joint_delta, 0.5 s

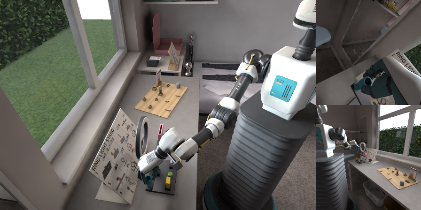R joints 55 -9 48 -24 -67 29, 711 -186 224, 5 -1 -100, 93 -37 5, 20, tips 15 30 127, 23 65 129, 3 65 130, -10 40 66, -22 40 59. Torso joints 451. Base. Camera 957 217 1002, -48 -61 -63, -76 64 -4

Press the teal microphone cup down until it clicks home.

R497500489498513505484t509558463i493464483m501466479r500500497l501500497 B500500500
